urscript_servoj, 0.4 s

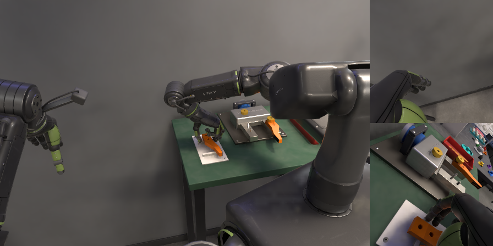R joints 115 -1 -119 63 -67 113 -21, 504 -74 29, 0 0 -100, -29 -96 0, 40, tips 15 19 124, 24 74 125, 7 74 125, -10 40 66, -22 39 60. L joints 102 71 -59 101 84 -98 28, 450 383 182, 0 0 -100, -100 0 0, 96, tips 15 12 123, 21 -106 124, 4 -106 125, -13 -107 122, -28 -104 102. Torso joints 273. Base. Camera -126 307 545, 77 -36 -52, -46 -89 -6
servoj([2.0003, -0.0192, -2.0764, 1.0923, -1.1660, 1.9635, -0.3716]) # right
rq_move(150) # right
set_thumb([0.015, 0.019, 0.124]) # right
set_index([0.024, 0.074, 0.125]) # right
set_middle([0.007, 0.074, 0.125]) # right
set_ring([-0.010, 0.040, 0.066]) # right
set_little([-0.022, 0.039, 0.060]) # right
servoj([1.7853, 1.2355, -1.0378, 1.7651, 1.4585, -1.7172, 0.4850]) # left
rq_move(0) # left
set_thumb([0.015, 0.012, 0.123]) # left
set_index([0.021, -0.106, 0.124]) # left
set_middle([0.004, -0.106, 0.125]) # left
set_ring([-0.013, -0.107, 0.122]) # left
set_little([-0.028, -0.104, 0.102]) # left
set_torso([0.273])
set_base([0.000, 0.000, 0.0000])

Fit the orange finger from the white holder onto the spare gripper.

servoj([1.9997, -0.0203, -2.0769, 1.0888, -1.1660, 1.9633, -0.3739]) # right
rq_move(175) # right
set_thumb([0.015, 0.024, 0.124]) # right
set_index([0.024, 0.070, 0.125]) # right
set_middle([0.007, 0.069, 0.125]) # right
set_ring([-0.010, 0.040, 0.065]) # right
set_little([-0.021, 0.039, 0.060]) # right
set_base([0.000, 0.000, 0.0004])
